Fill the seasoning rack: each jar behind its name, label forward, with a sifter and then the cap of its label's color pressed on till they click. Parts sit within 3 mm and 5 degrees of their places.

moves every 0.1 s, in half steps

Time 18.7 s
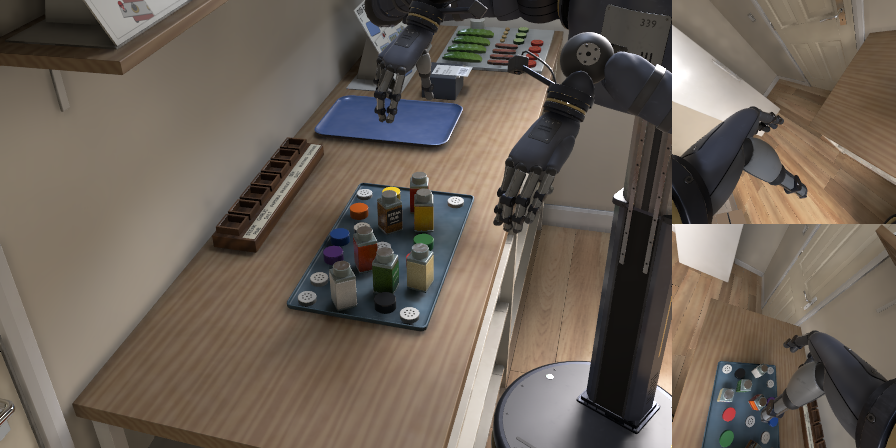C534 R518655573500600500428500430096t515488623i523605624m506606625r489542587l478545592e514636662 L555660491500600500572500570096t515512623i521394624m504394625r487393622l472396602e642640476

Rr501498483l500494469
Rl501501489
Rr500501495l501500496
R497502496500498500500
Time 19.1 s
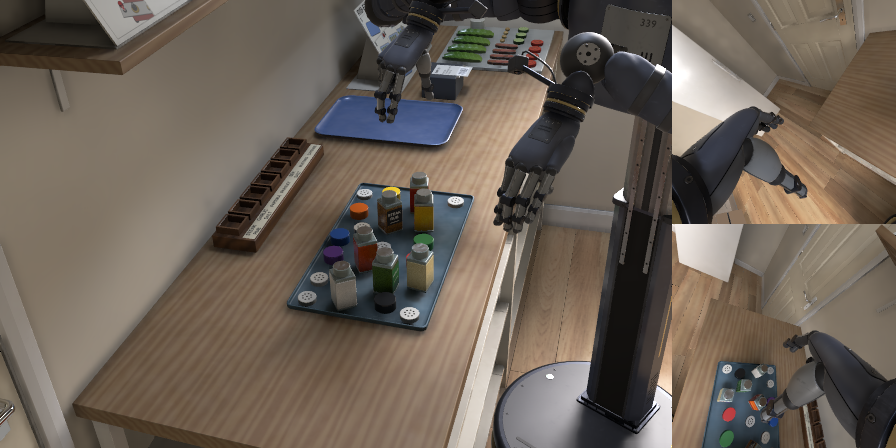C534 R518655573500600500428500430096t515488623i524605624m506606625r490540569l479539561e514636662 L555660491500600500572500570096t515512623i521394624m504394625r487393622l472396602e642640476

R492506487500496500500r500500498
R483512477498490498500r500500499e500522488
R471520465495486497500e501538486
R459530457496484499500e503550481
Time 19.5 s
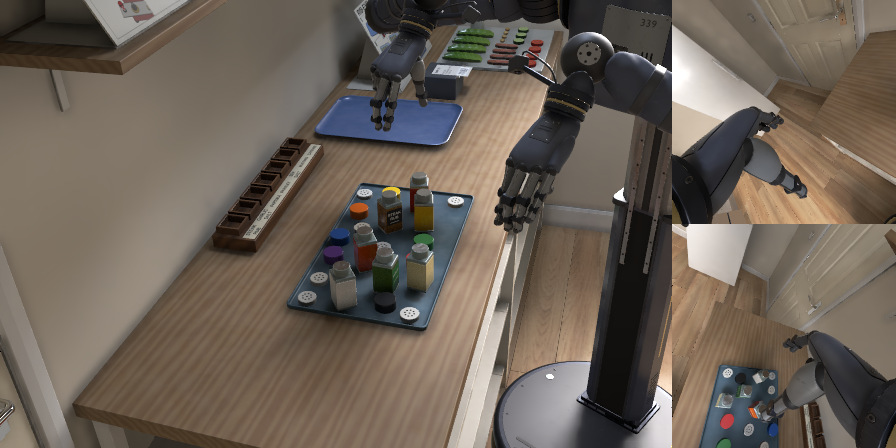C534 R515657568502600499433500426096t515488623i524605624m506606625r490540566l479539560e514641660 L556660491500600500572500570096t515512623i521394624m504394625r487393622l472396602e642640476

R448544453496482499500e507562474
R440560454494482499500e514568479
R436578461494482501500e523576483
R432594474496486503500e532582486
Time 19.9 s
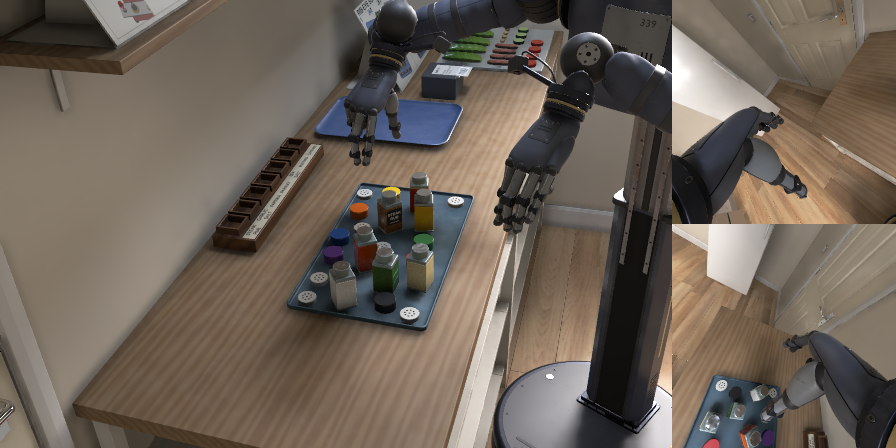C534 R504668559503600496442498418096t515488623i524605624m506606625r490540566l479539560e517655654 L555660491500600500572500570096t515512623i521394624m504394625r487393622l472396602e642640476

R433610488498488502500e539582491
R438618504501492504500e542576498
R448620516503494506500e545568502
R460614524505496505500e543558504
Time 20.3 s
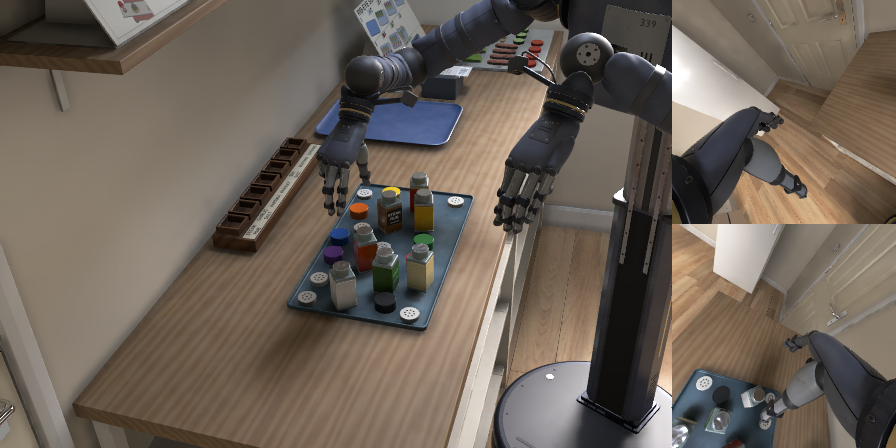C534 R489695558502600497450498413096t515488623i524605624m506606625r490540566l479539560e525671653 L555660491500600500572500570096t515512623i521394624m504394625r487393622l472396602e642640476

R473596528505498503500e538546507
R482572526505500503500e530532507
R491542516e517518503
R497516507
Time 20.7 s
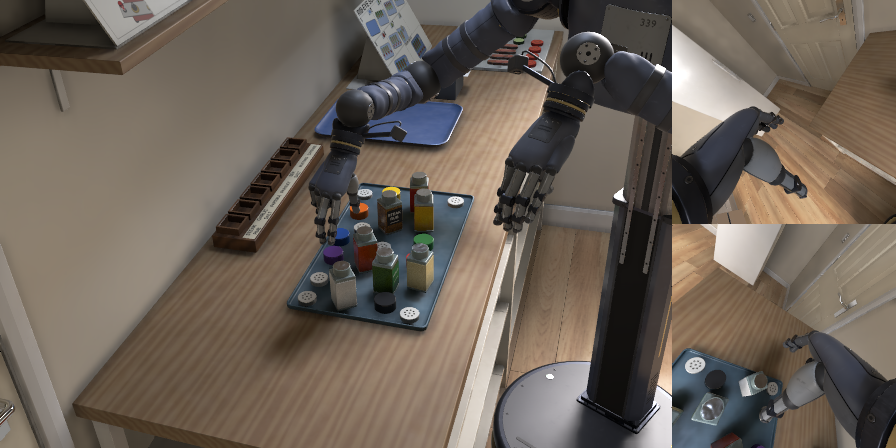C534 R484711563500600500451500413096t515488623i524605624m506606625r490540566l479539560e532679654 L555660491500600500572500570096t515512623i521394624m504394625r487393622l472396602e642640476

hold
hold
hold
hold
R500512498t500508501i500489501m500492500
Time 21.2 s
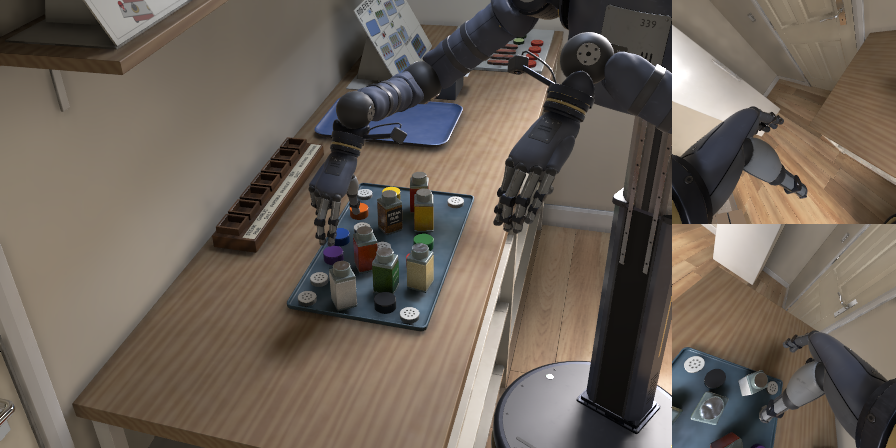C534 R484711563500600500451500413096t515488623i524605624m506606625r490540566l479539560e532679654 L555660491500600500572500570096t515512623i521394624m504394625r487393622l472396602e642640476

R498526498502498500500t500512501i500485501m500488500
R498542498t500512501i500487500m500488500
R495550497500500500500t500512500i500489500m500488500
R495548497t500513500i500488500m500488500
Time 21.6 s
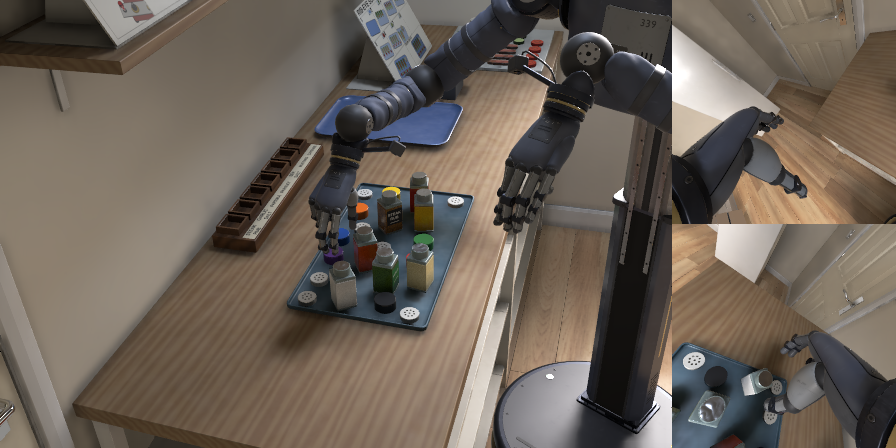C534 R484720563500600501451501413074t515501624i524589625m506592625r490540566l479539560e533681653 L555660491500600500572500570096t515512623i521394624m504394625r487393622l472396602e642640476

R496540499t500513500i500494500m500488500
R498530498t500505500i500495500m500495500
R498520498t500504500i500497500m500495500
R500510500t500502500i500498500m500498500
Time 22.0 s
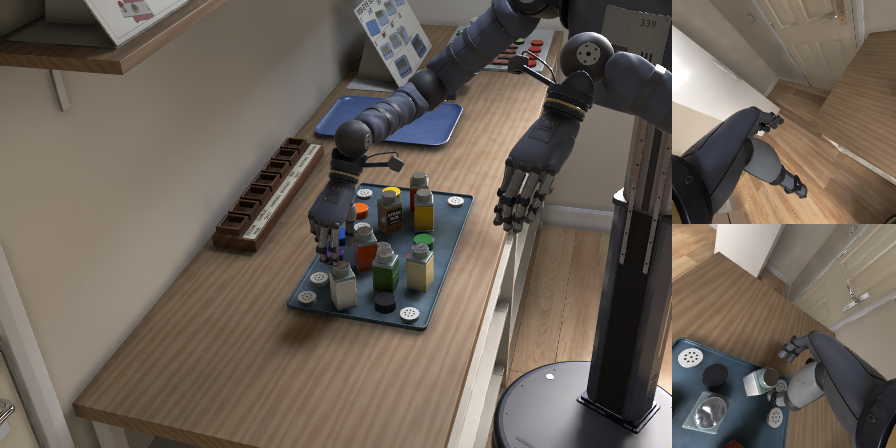C534 R483727562500600500451500413054t515512624i524580625m506582625r490540566l479539560e535683652 L555660491500600500572500570096t515512623i521394624m504394625r487393622l472396602e642640476

Rt501518498i499491499m500490498r500500498l500500498
Rt500504500i500497500m500497500r500500499l501500500
R500498500t500498500i500501500m501500500r500500501
Rm500504501r500500501l500500501
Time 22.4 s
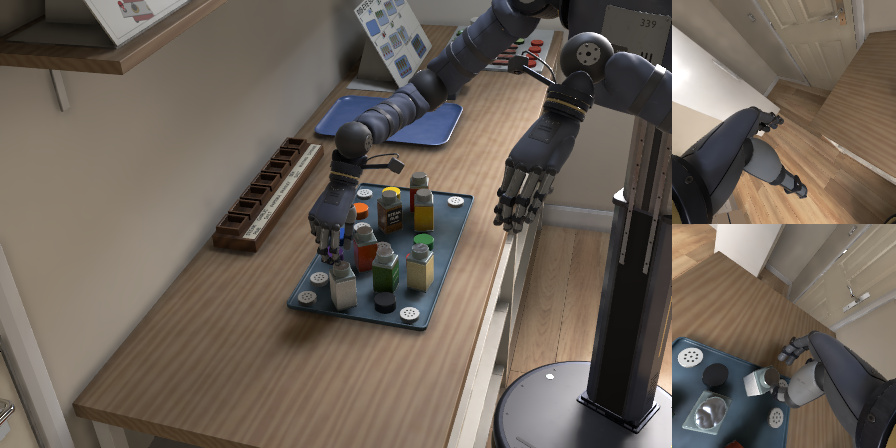C534 R483727562500600500451500413042t515519624i524576625m506577625r490540565l479539559e535683652 L555660491500600500572500570096t515512623i521394624m504394625r487393622l472396602e642640476

Rm500502500
R500508500
R500526502
R500538502
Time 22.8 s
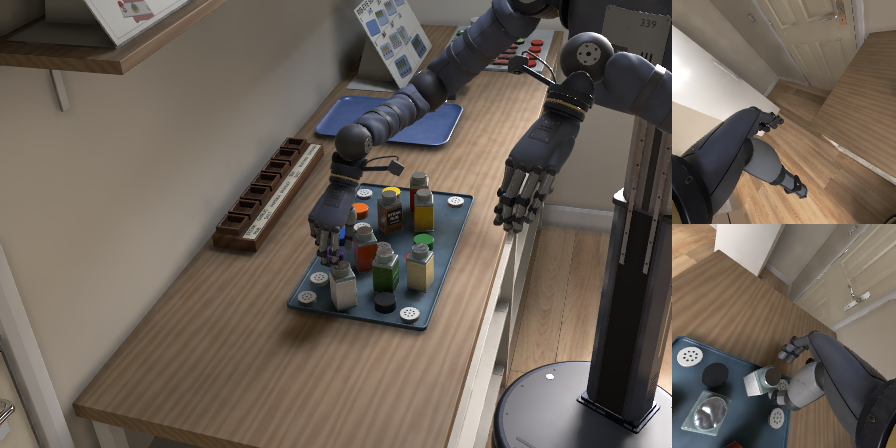C534 R483729563500600500451500413049t515515624i524579625m506579625r490540566l478539559e536683652 L555660491500600500572500570096t515512623i521394624m504394625r487393622l472396602e642640476

R500538500
R500528500t500503500i500499500
R500516500t500508500i500497500m500497500r500500499l501500499
R500506500t500502500i500499500m500499500r501500500l501500500
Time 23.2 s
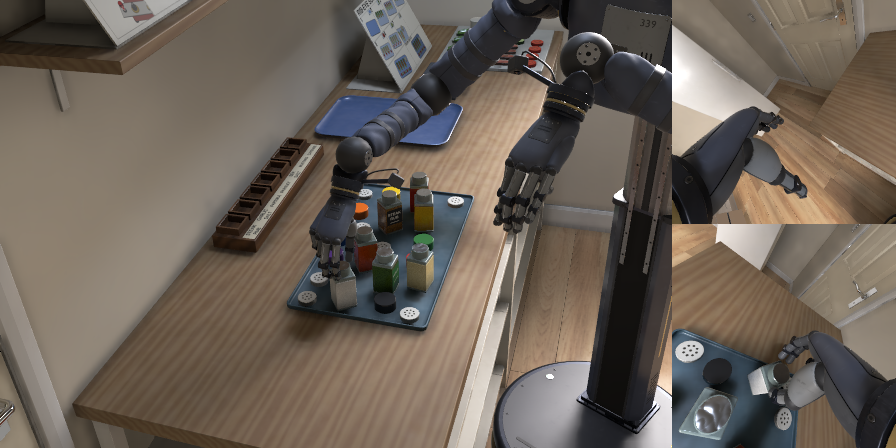C534 R483736563500600500451500413046t515517624i524578625m506578625r490540566l478539559e537685651 L555660491500600500572500570096t515512623i521394624m504394625r487393622l472396602e642640476

Rt500508499i500496499m500496499r500500499l501500499
R500500500t500499500i500498500m500498500r500500501l500500501
Rt500507500i500490500m500490500
Rt500509501i500489501m500489501
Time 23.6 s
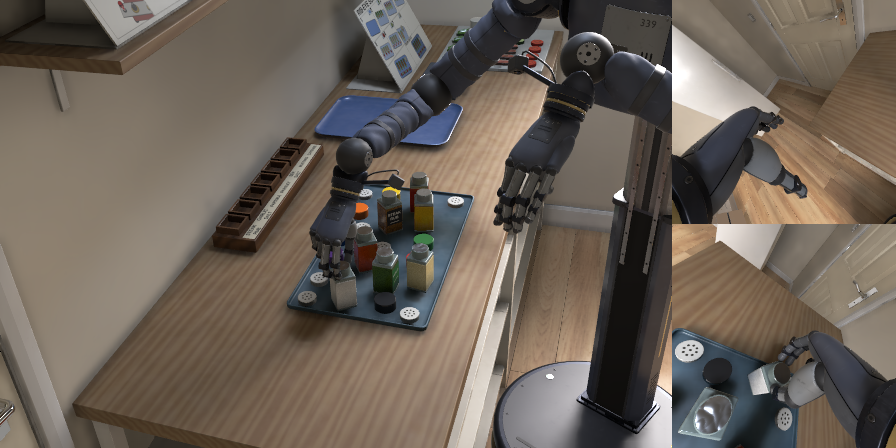C534 R483736563500600500451500413037t515522624i524573625m506574625r490540566l479539560e537685651 L555660491500600500572500570096t515512623i521394624m504394625r487393622l472396602e642640476

Rt500510500i500489500m500489500
Rt500502499i500502499m500502499r500500499l500500499
Rt501509497i499500499m500500498r500500497l500500498
Rt501515495i499497498m500497497l501500497
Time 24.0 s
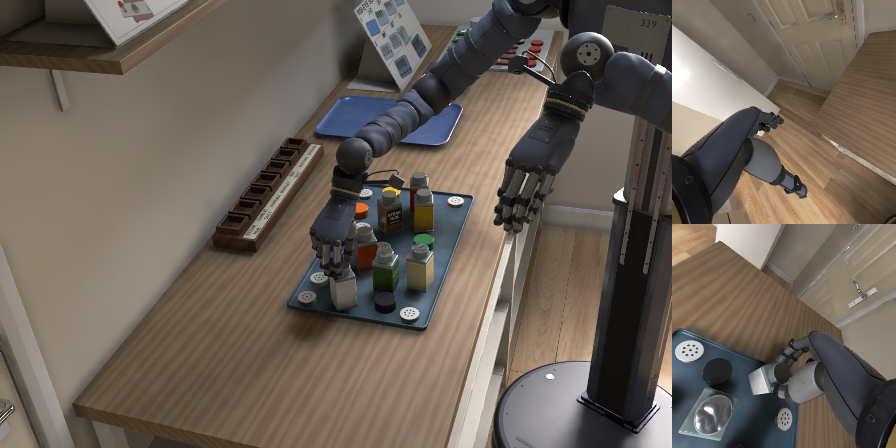C534 R483736563500600500451500413031t515525624i524570625m506570625r490540566l478539559e537685651 L555660491500600500572500570096t515512623i521394624m504394625r487393622l472396602e642640476

R500494500i499494498m500494498r500500497
R500484500t501514497i499490498m500490498r500500497l501501497
R500470500r500500497
R500454500r500500497l501501498
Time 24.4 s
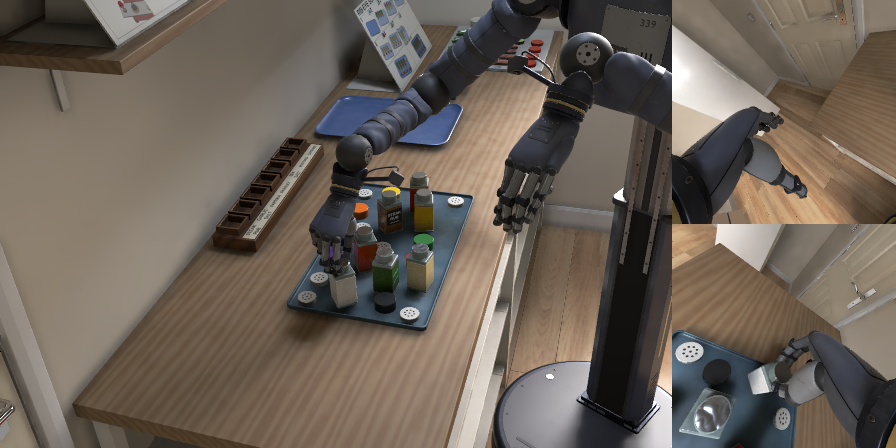C534 R483733563500600500451500413028t515526624i524569625m506569625r490540562l479540555e536684651 L555660491500600500572500570096t515512623i521394624m504394625r487393622l472396602e642640476

R500448500t502516496m500493497r500500497l500500498
R502454500
R502470500i499493498r500501497l500500498
R500486500
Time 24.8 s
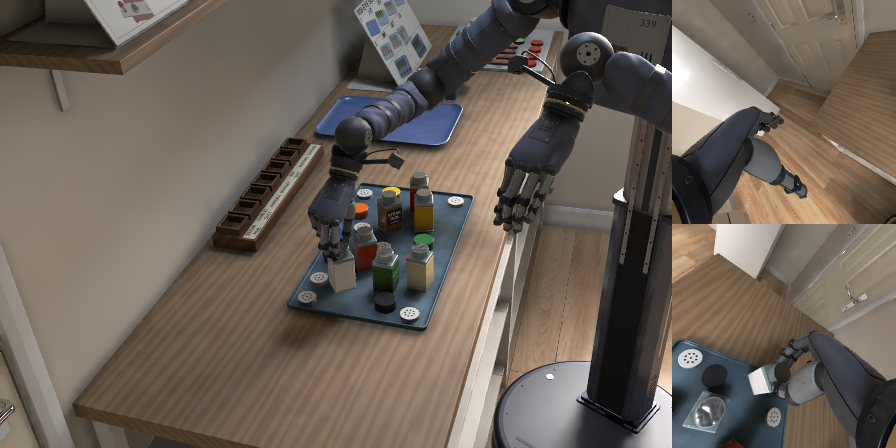C534 R483724563500600500451500413028t515525624i524569625m506569625r490540559l479540553e534682652 L555660491500600500572500570096t515512623i521394624m504394625r487393622l472396602e642640476

R500496500
Rr499501498l500501499
hold
R498496509
R493492526r500502499l500501499
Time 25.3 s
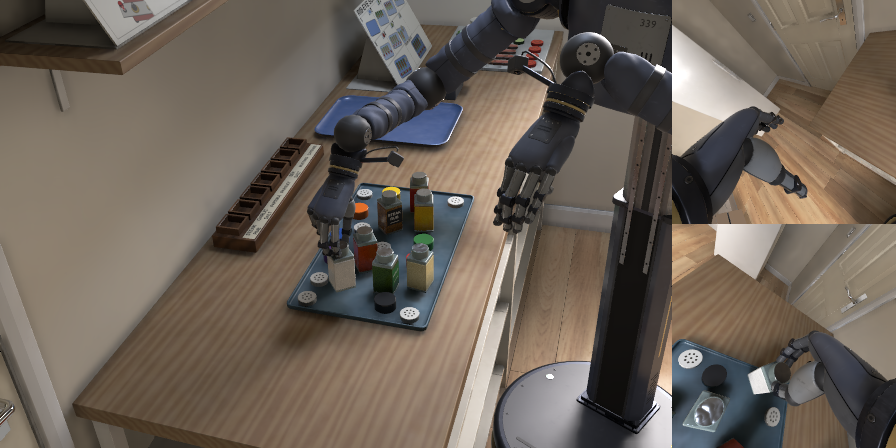C534 R483723563500600500451500413028t515526624i524569625m506569625r490542556l478541552e534682653 L555660491500600500572500570096t515512623i521394624m504394625r487393622l472396602e642640476

R487488541500506500500
R485488550500518500500
R484486554500528500500
R481484563500536500500
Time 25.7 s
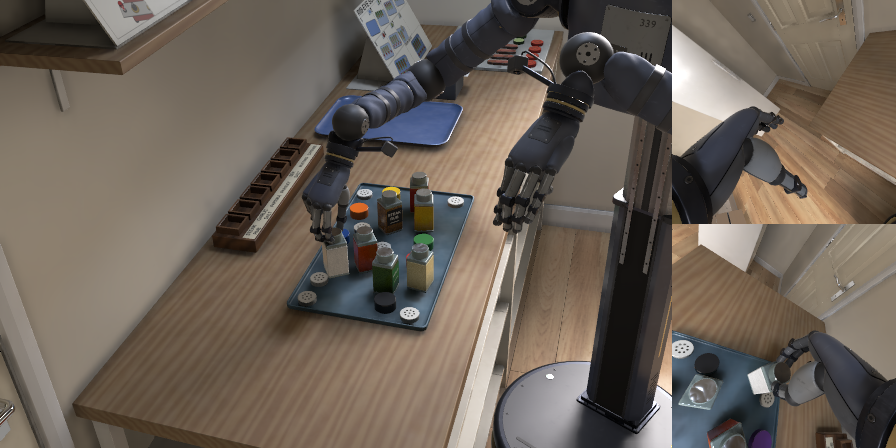C534 R480721572500600500444500417028t515526624i524569625m506569625r490543556l478542551e535680660 L555660491500600500572500570096t515512623i521394624m504394625r487393622l472396602e642640476

R478482565500538500500
R478482567500538500500
R478484567500538500500
R478484567500538500500
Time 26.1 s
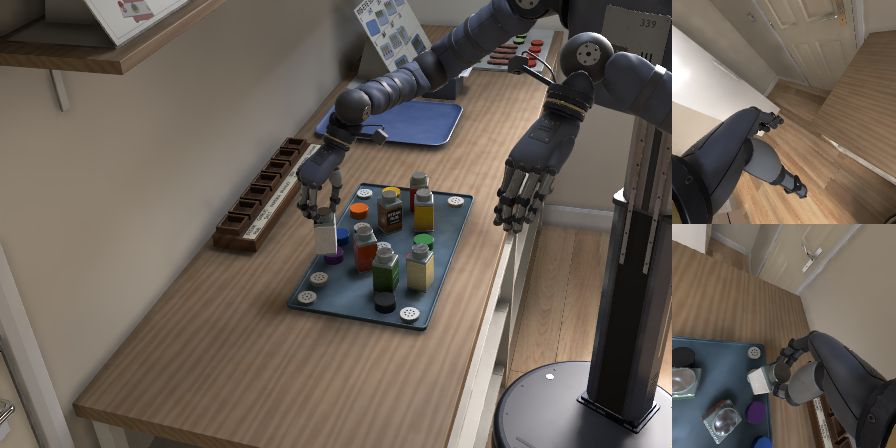C534 R474717588500600500420500439028t515526624i524569625m506569625r490543556l478542551e539678669 L555660491500600500572500570096t515512623i521394624m504394625r487393622l472396602e642640476

R478482567502538500500
R478482565502538500500
R478484565502538500500
R478484567500538500500
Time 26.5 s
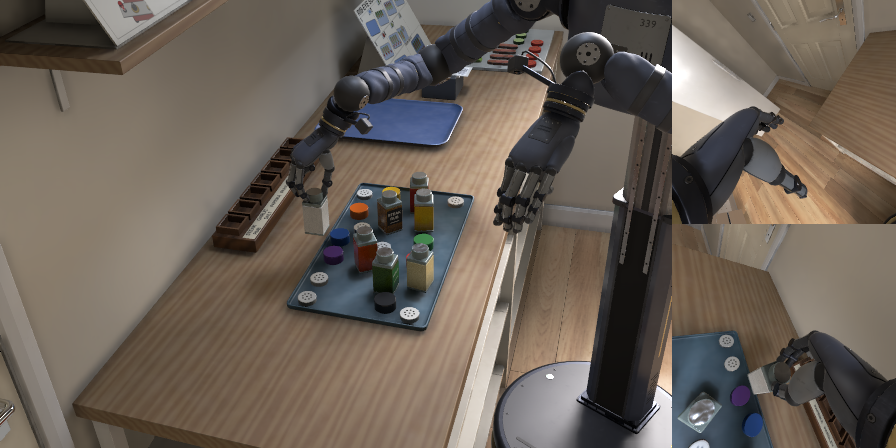C534 R469714603500600500406500465028t515526624i524569625m506569625r490543556l478542551e542677674 L555660491500600500572500570096t515512623i521394624m504394625r487393622l472396602e642640476

R478484567500538500500
R480484567502538500500
R478488567502538500500
R478492567500538500500
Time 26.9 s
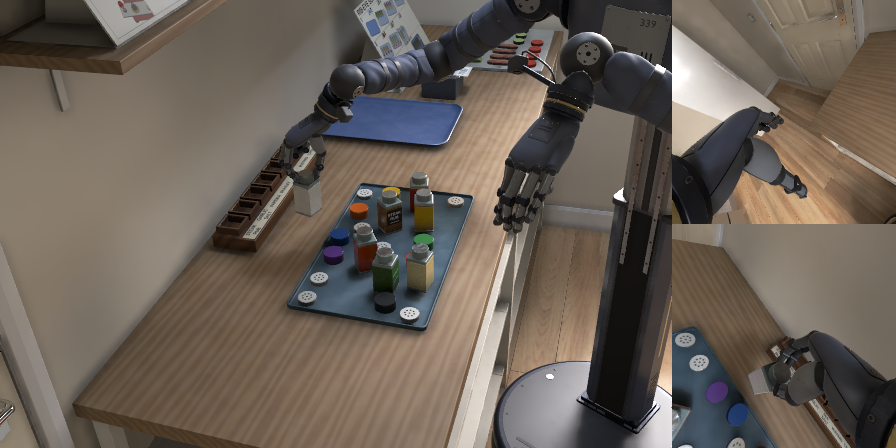C534 R465711617500600500400500493028t515526624i524569625m506569625r490543556l478542551e544676678 L555660491500600500572500570096t515512623i521394624m504394625r487393622l472396602e642640476

R478494567500538500500
R478496567502538500500
R478498569502540500500
R478498567500538500500
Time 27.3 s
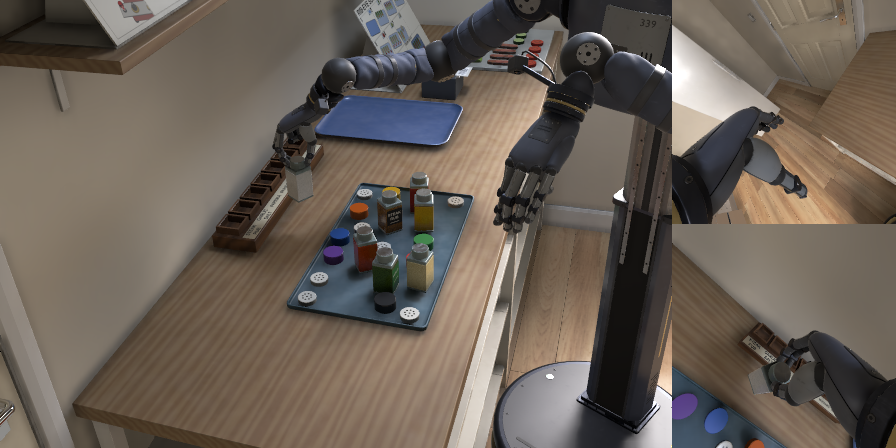C534 R460710632500600500403501523028t515526624i524569625m506569625r490543556l478542551e545676678 L555660491500600500572500570096t515512623i521394624m504394625r487393622l472396602e642640476

R476498568500538500500
R477498570502538500500
R478498567502538500500
R478498567502538500500
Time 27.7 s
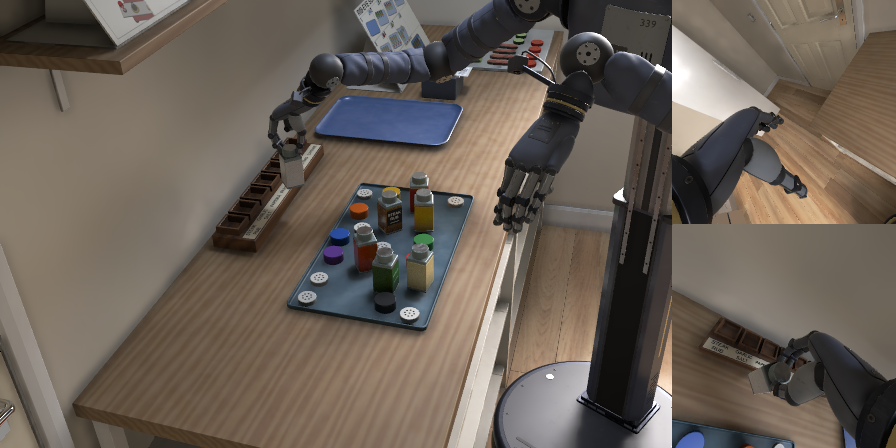C534 R455710647501600499413501549028t515526624i524569625m506569625r490543556l478542551e544676677 L555660491500600500572500570096t515512623i521394624m504394625r487393622l472396602e642640476

R478500567502538500500
R478500567500538502500
R478504569500540502500t503516495m499493498
R478508567500538500500
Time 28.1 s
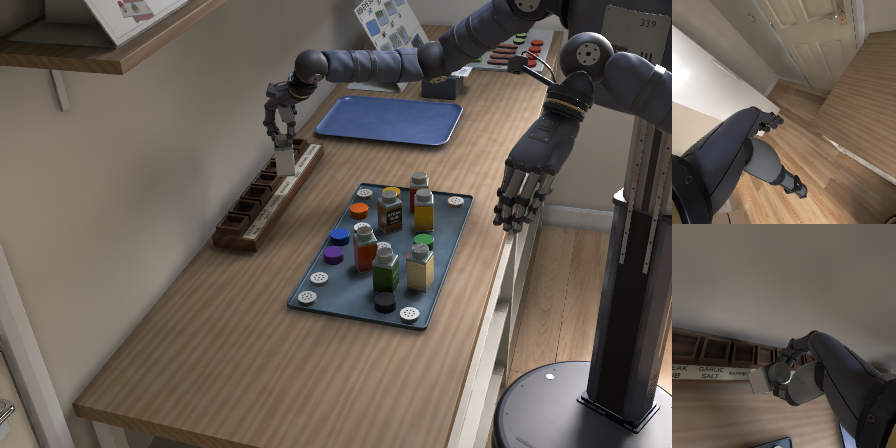C534 R450711662500600499431501573028t515526624i524569625m506569625r490543556l478542551e541676675 L555660491500600500572500570096t515512623i521394624m504394625r487393622l472396602e642640476

R478512567502538500500
R478516565502538500500
R480520565502534500500
R478522569500528502500
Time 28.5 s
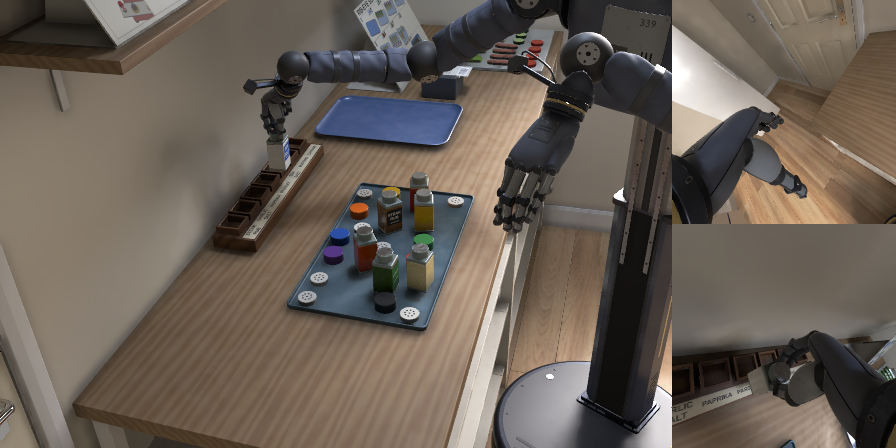C534 R445715677501600499454501589028t516526624i524569625m506569625r490543556l478542551e536673671 L555660491500600500572500570096t515512623i521394624m504394625r487393622l472396602e642640476

R478520567500518502500
R481518561
R485514548
R488508535
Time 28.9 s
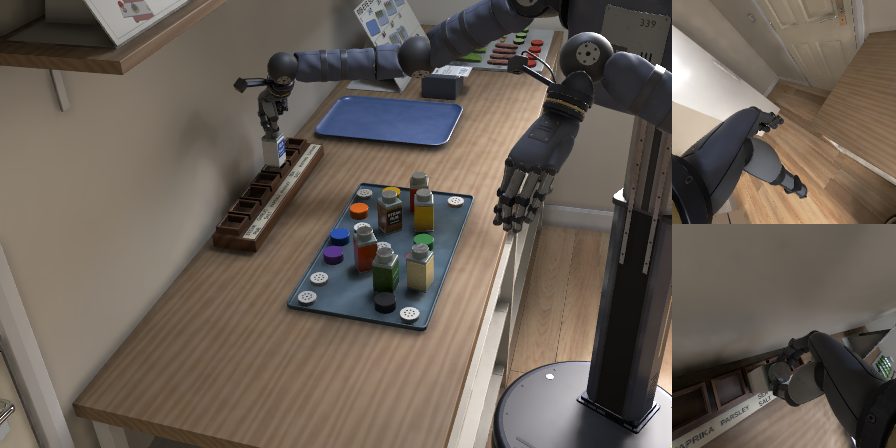C534 R440719690501600499461501592028t516526624i524569625m506569625r490543556l478542551e531669670 L555660491500600500572500570096t515512623i521394624m504394625r487393622l472396602e642640476

R494504520t500515496i499491498
hold
hold
hold
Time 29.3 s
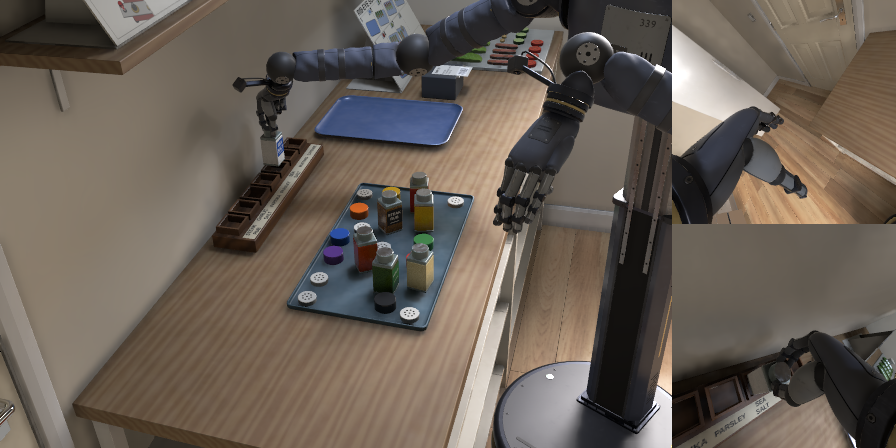C534 R439720693500600499461501592028t515526624i524569625m506569625r490543556l478542551e531668670 L555660491500600500572500570096t515512623i521394624m504394625r487393622l472396602e642640476

hold
R500508502
R501518504500498500500
R500522502500496500500
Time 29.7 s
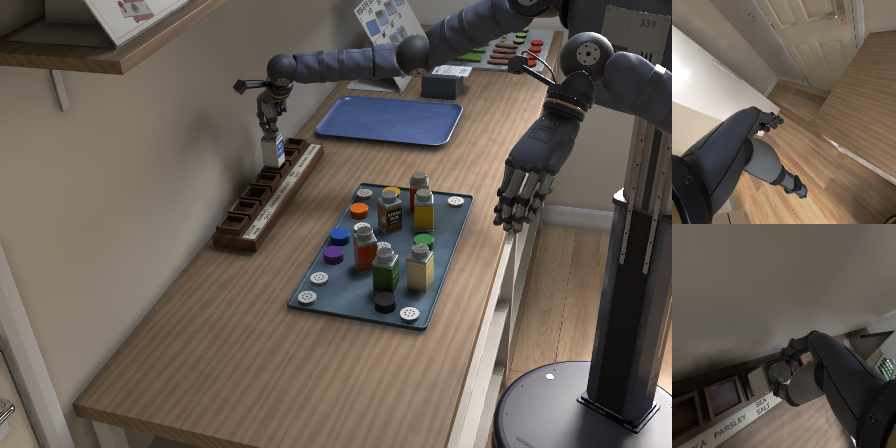C534 R439722693500600500460500592028t515526624i524569625m506569625r490543556l478542551e531669669 L555660491500600500572500570096t515512623i521394624m504394625r487393622l472396602e642640476

R500522500
R500520500
R500518500
R502514500
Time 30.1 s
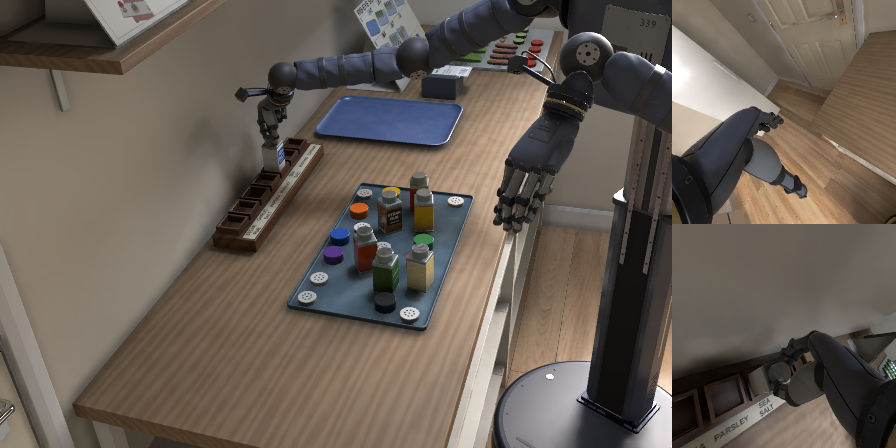C534 R439727693500600499459501591028t515526624i524569625m506569625r490543556l478542551e530669668 L555660491500600500572500570096t515512623i521394624m504394625r487393622l472396602e642640476

R502512500
hold
hold
hold
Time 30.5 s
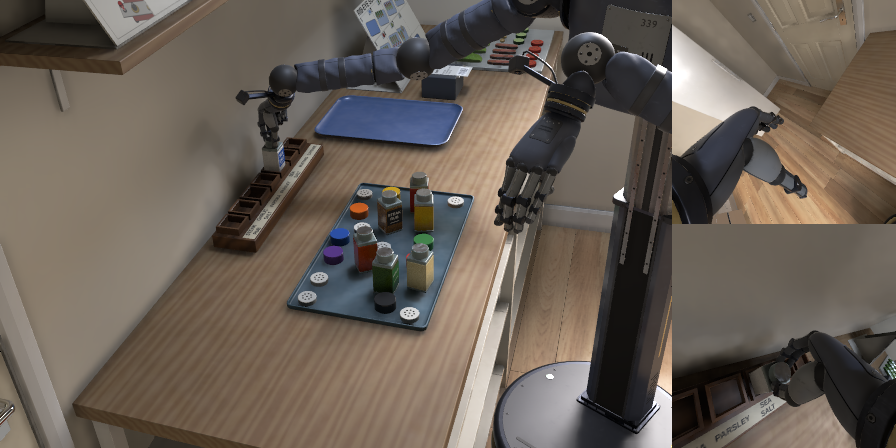C534 R439728693500600500459500591028t515526624i524569625m506569625r490543556l478542551e530670667 L556660491500600500572500570096t515512623i521394624m504394625r487393622l472396602e642640476

hold
R500502500t501508498i499496499m500496499
R500498500t500501500i500500501m500500501
Rt500499500i500502500m500502500
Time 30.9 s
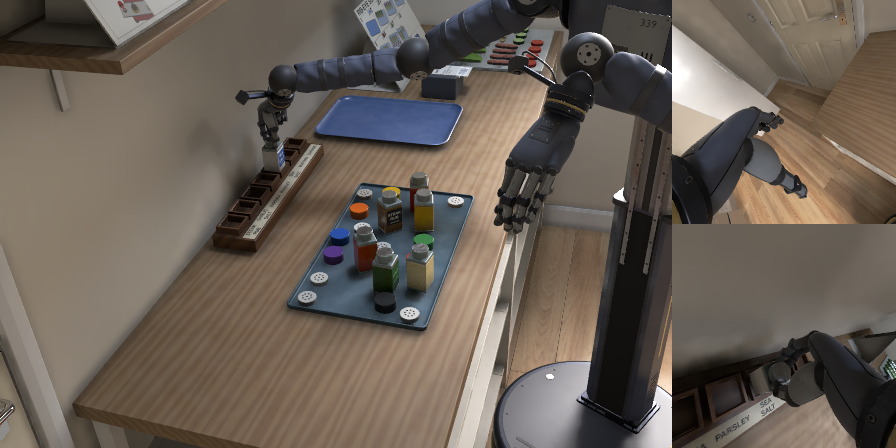C534 R439728693500600500459500591030t515525624i524570626m506570625r490543556l478542551e530670667 L555660491500600500572500570096t515512623i521394624m504394625r487393622l472396602e642640476

R500498502t500498500i500503500m500503500
Rt500497500i500504500m500504500
R500494500t500494500i500505500m500506500r500499502l500499501
R502478500t500494500i500504500r500496504l501497503
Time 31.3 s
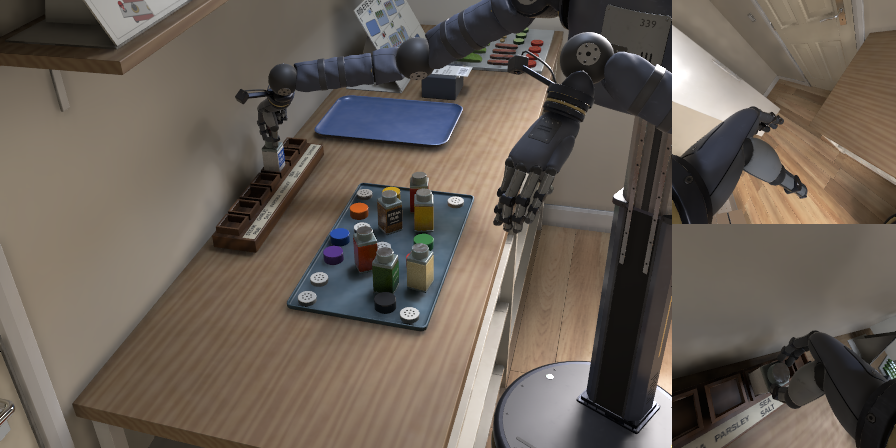C534 R439727693500600500459500591039t515520624i524575625m506575625r490543557l478541551e530670667 L555660491500600500572500570096t515512623i521394624m504394625r487393622l472396602e642640476

R506464497r500499505l501498505e508492523
R530460486m501501500r500499503
R556464471500498500500t500497500i500503500m501502500r500501505l500500502
R582474460500494500500l500501503
